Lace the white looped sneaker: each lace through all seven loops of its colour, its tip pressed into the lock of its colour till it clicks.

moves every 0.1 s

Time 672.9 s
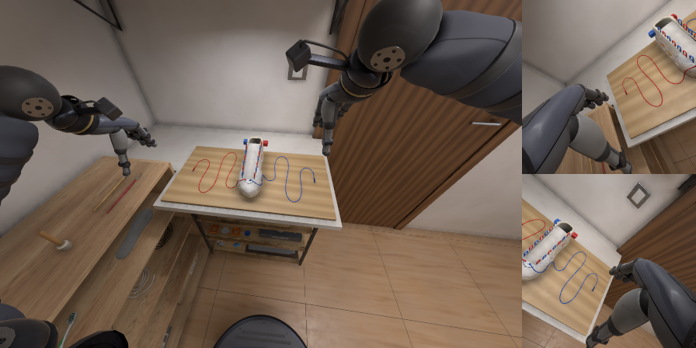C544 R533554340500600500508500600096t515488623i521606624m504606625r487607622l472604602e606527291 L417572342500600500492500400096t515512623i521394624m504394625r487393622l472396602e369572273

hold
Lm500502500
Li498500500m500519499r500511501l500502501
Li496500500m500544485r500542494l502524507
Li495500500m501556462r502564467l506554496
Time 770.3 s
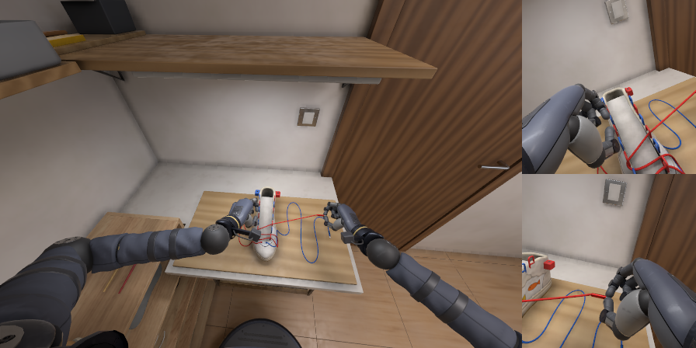C544 R559641341458579545519459589000t518537606i520552608m507545563r490543556l478542551e620604231 L494639340542586529491536407004t517467606i518439608m506457574r490460566l478461560e392600286

R541488503507503488500 L496502501496500495500
R544488503505502492500t500505497i500495497 L496503501496500495500
R548488504503501495500t501506497 L497503501496500495500
R551488504i501494497 L497502501496500495500
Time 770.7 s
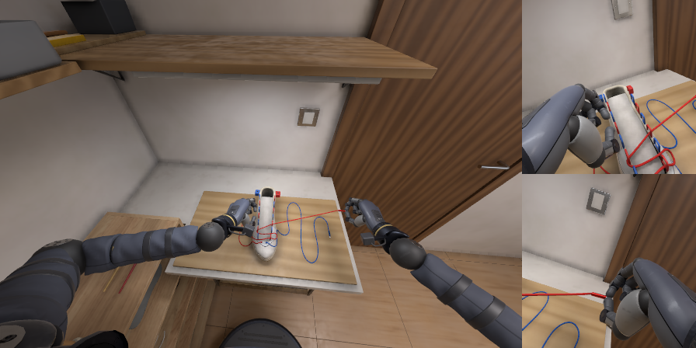C544 R579636343470580553516450585000t518538606i519552608m507545563r490543556l478542551e625595226 L493640340548584524493531405004t517467606i518439608m506457574r490460566l478461560e390599284

R552488504 L496502502496500495500
R553488504500501500500 L496502502496500496500
R551488505 L496502501496500496500
R544490504t500507497 L496502501497500495500
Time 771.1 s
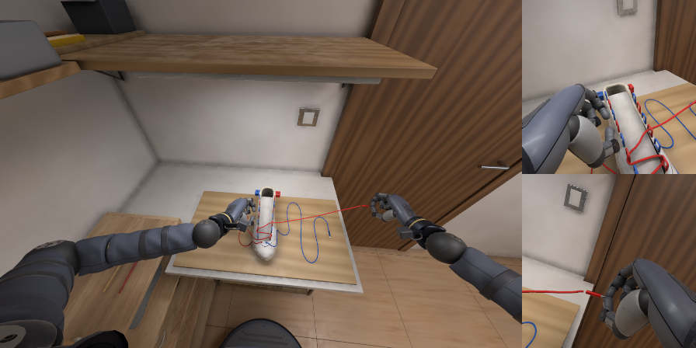C544 R601631345471580553516450585000t519539606i519550607m507545563r490543556l478542551e631583225 L491640341554582519495526404004t517467606i518439608m506457574r490460566l478461560e388598283

R533493503t500506497i501495497l500500499 L496503501497500495500
R509498501 L497502502496500495500
R491502499t500506497 L497502501496500496500
R489503499 L498501501
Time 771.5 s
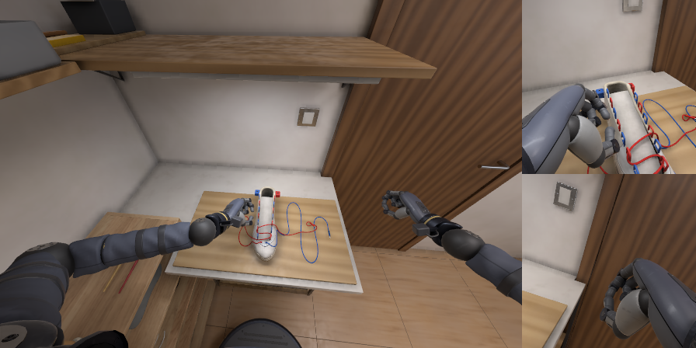C544 R607629345471580553516450585000t518539606i519550607m507545563r490543556l478542551e632579225 L490641341559579515497521402004t517467606i518439608m506457574r490460566l478461560e386597282

L499500500
hold
Rt500503499i500498499m500500499r500500499
Rt500501499i500499499m500500501r500499501l501500501
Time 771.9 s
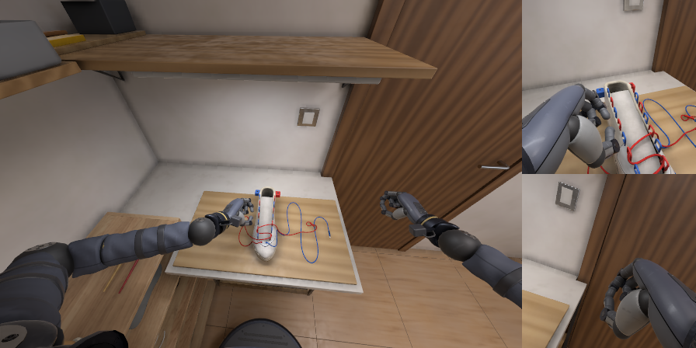C544 R606630345471580553516450585000t518539606i519550607m507545562r490543556l478542551e632580225 L490641341560579515497521402004t517467606i518439608m506457574r490460566l478461560e386597282

Rm500499503r500499502l501499502
Ri500499499m500499504r500498502l501499503
R496502500500502499500t500500499i500501499m500498503r500500502l501499503
R492505499501504498500t500497500i500506500m500498504r500500503l501499503
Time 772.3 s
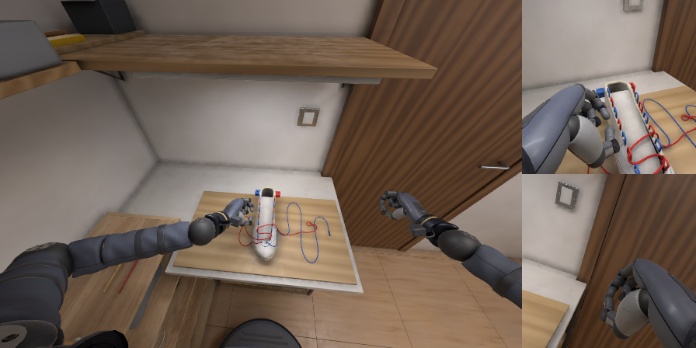C544 R606630345472580553517450585000t518539606i519551607m507544566r490542558l479541553e632581225 L490641341560579515497521402004t517467606i518439608m506457574r490460566l478461560e386597282

R483509498502508497500t500493501i499510500m499500507r500499504l500499503
R475514498502513496500i499510501r500499503l501498503
R469516498502516495500m499501505r500500502l501498503
R467517498503517494500m500500502r500500502
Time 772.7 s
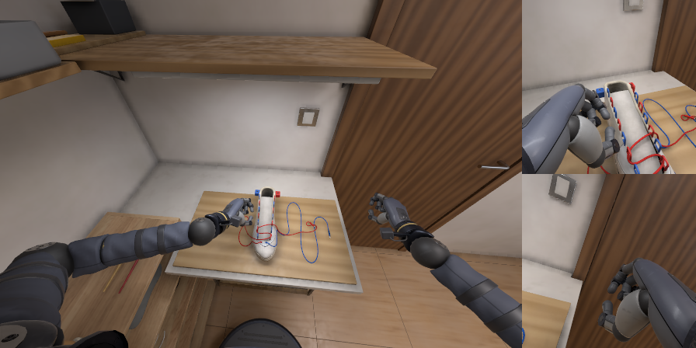C544 R597635345486579559528446579005t518532607i518562608m506544573r490541562l479538557e622599221 L490641341560579515497521402004t517467606i518439608m506457574r490460566l478461560e386597282

R467518498502517494500m500500502r500500502l500500502e448558498
R467518499500517495500r500500502e448549504
R470517500496515498500r500500502e454538510
R474516500492514501500l500501501e462528515
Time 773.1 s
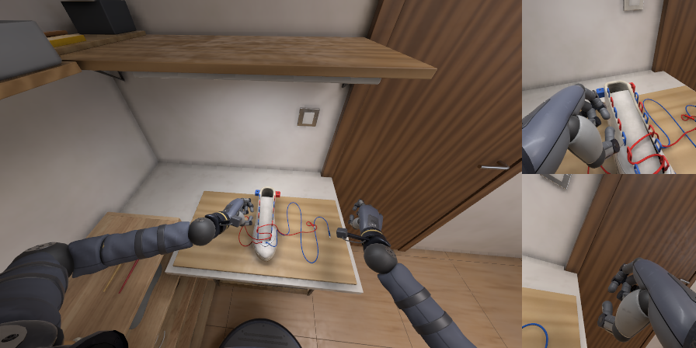C544 R584643344505580559543444571006t518532607i518562608m506543574r490541565l479538559e601621222 L490641341560579515497521402004t517467606i518439608m506457574r490460566l478461560e386597282

R478515501489513503500r500499501
R479515501487511504500t500501500r500499501
R479515501486511505500
R480515502486511506500
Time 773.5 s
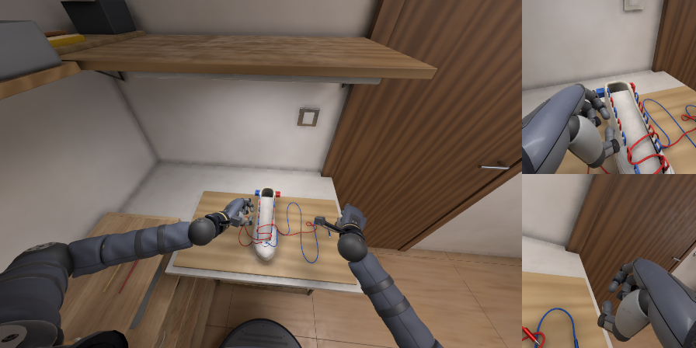C544 R575650344510590543558460571005t518532607i518562608m506543574r490540566l479539560e587629231 L490642341560579515497521402004t517467606i518439608m506457574r490460566l478461560e386597282

R480515502486511506500
R480515501486511506500
R480515501486511506500
R480516502486511506500e477502530 L500500500
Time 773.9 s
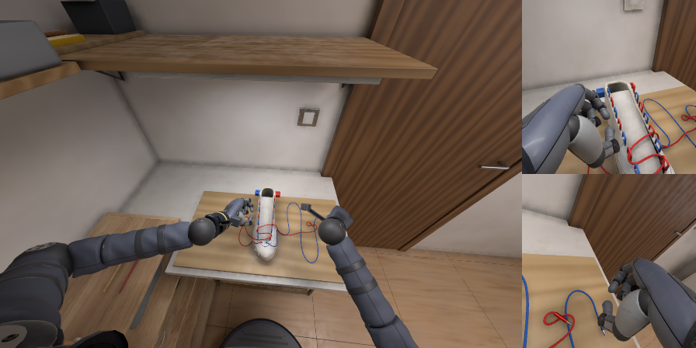C544 R566657343507597522572480566005t518533607i518562608m506543574r490540566l479539560e574632242 L490642341560579515497521402004t517467606i518439608m506457574r490460566l478461560e386597282

R481515502486511505500e486498531
R483514501487510505500e490495530
R486511501489508504500e493495524
R491507501493506503500e496496517
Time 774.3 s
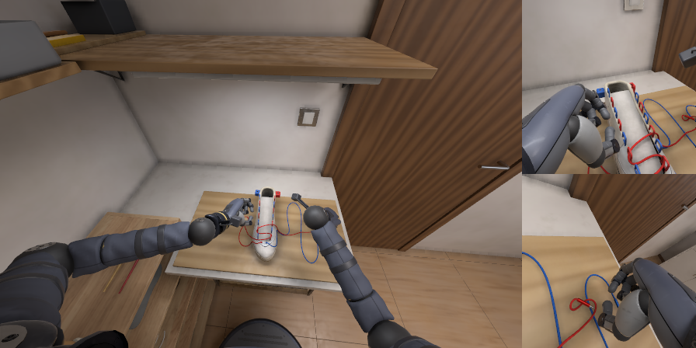C544 R558663343501600503582497557005t518533607i518562608m506543574r490540566l479539560e569631254 L490642341560579515497521402004t517467606i518439608m506457574r490460566l478461560e386597281

R495503500496503502500e498498509
Re500499503
hold
R501500500
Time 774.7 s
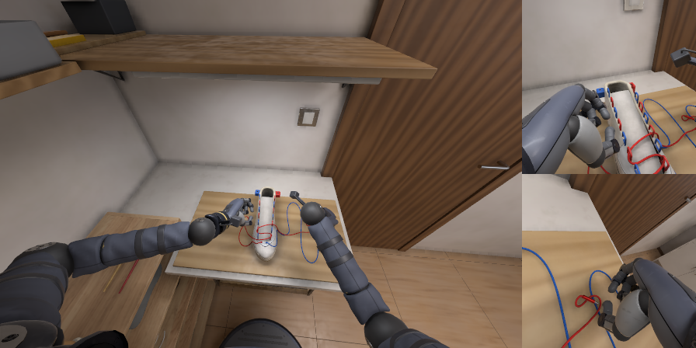C544 R557664343500600500584500555005t518533607i518562608m506543574r490540566l479539560e568630256 L490642341560579515497521402004t517467606i518439608m506457574r490460566l478461560e386597282

hold
hold
hold
hold
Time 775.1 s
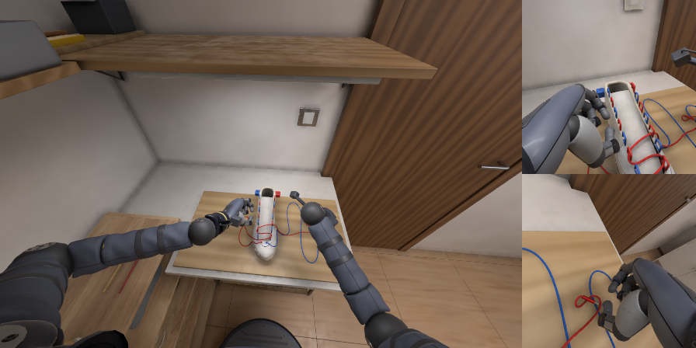C544 R557664343500600500584500555005t518533607i518562608m506543574r490540566l479539560e568630256 L490642341560579515497521402004t517467606i518439608m506457574r490460566l478461560e386597282

hold
hold
hold
hold
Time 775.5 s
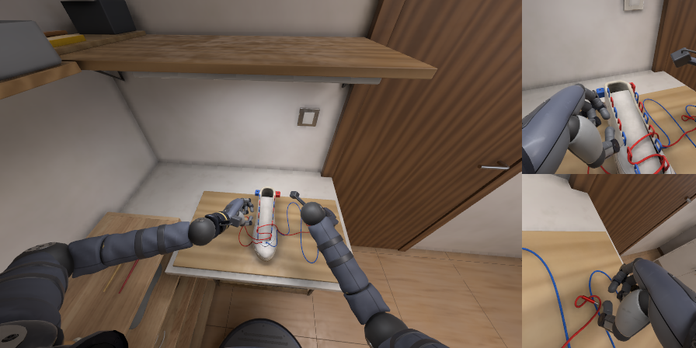C544 R557664343500600500584500555005t518533607i518562608m506543574r490540566l479539560e568630256 L490642341560579515497521402004t517467606i518439608m506457574r490460566l478461560e386597282

hold
hold
hold
R499502502
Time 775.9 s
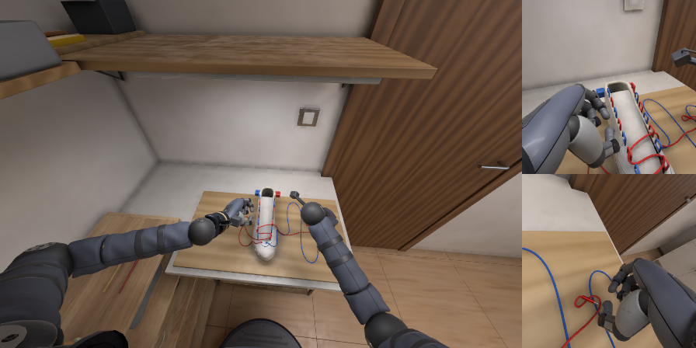C544 R557664343500600500584500555005t518533607i518562608m506543574r490540566l479539560e568630256 L490642341560579515497521402004t517467606i518439608m506457574r490460566l478461560e386597282

R497504503
R493508506
R491510508
R492511508
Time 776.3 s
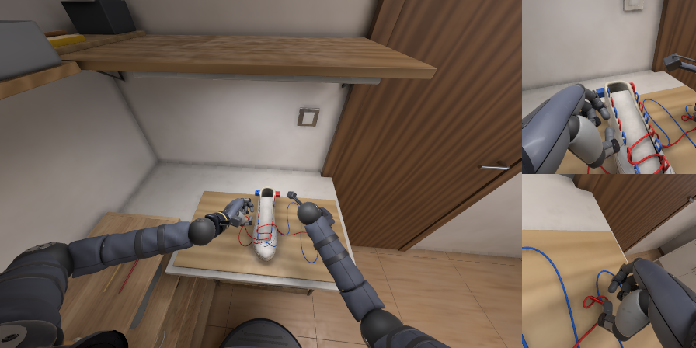C544 R555667345500600500584500555005t518533607i518562608m506543574r490540566l479539560e566630258 L490642341560579515497521402004t517467606i518439608m506457574r490460566l478461560e386597282

R494510505
R496509503e501499503
R498507501e506498503
R500505500e507498502
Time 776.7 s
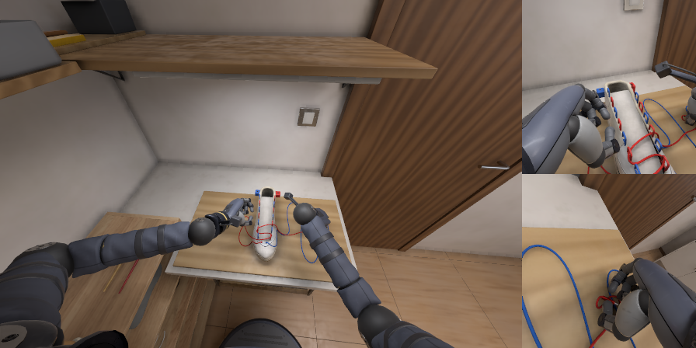C544 R553671347500600500584500555005t518533607i518562608m506543574r490540566l479539560e566630260 L490642341560579515497521402004t517467606i518439608m506457574r490460566l478461560e386597282

R501503500e507498502
R500501500
hold
hold
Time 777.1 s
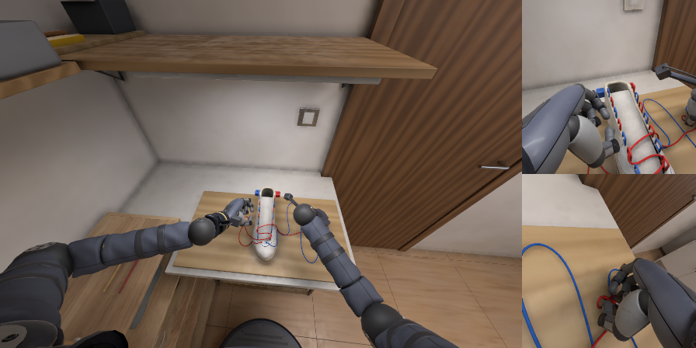C544 R553671347500600500584500555005t518533607i518562608m506543574r490540566l479539560e567629260 L490642341560579515497521402004t517467606i518439608m506457574r490460566l478461560e386597282

Ri500499500
Rt500504500i500495500
hold
Ri500495500
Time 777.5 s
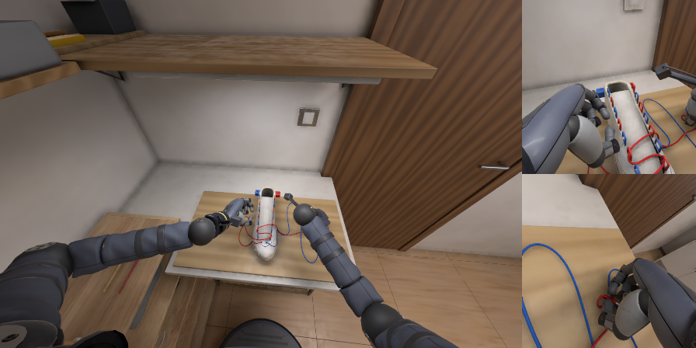C544 R553671347500600500584500555001t518535607i518559608m506543574r490540566l479539560e567629260 L490642341560579515497521402004t517467606i518439608m506457574r490460566l478461560e386597282

Rt500502500i501495500
Ri501495500
Rt500497500i501495500
Rt500499499i500498499
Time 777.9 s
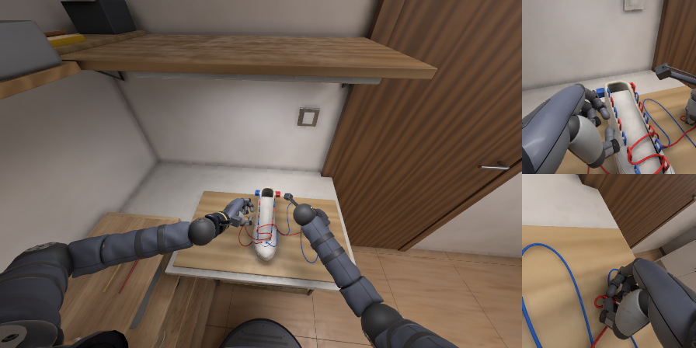C544 R553671347500600500584500555000t518537607i519554608m506543574r490540566l479539560e567629260 L490642341560579515497521402004t517467606i518439608m506457574r490460566l478461560e386597282

Rt500503498i500497498m500500498r500500498l500500498
Rt500506497i500496497m500500497r500500497l501500497
Rm500500497
Ri501495497m500500497r500500497l501501497
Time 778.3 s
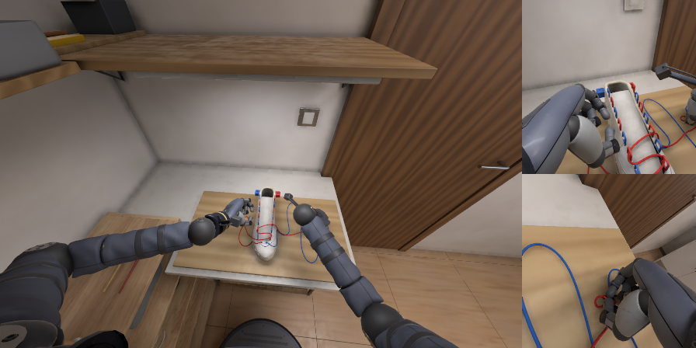C544 R553671347500600500584500555000t518537606i519553608m506544572r490540563l479539557e567629260 L490642341560579515497521402004t517467606i518439608m506457574r490460566l478461560e386597282

Rm500500497r500500497
Rm500500497l500500498
R500499500t501505497m500500497r500500497l500500498
R500498500
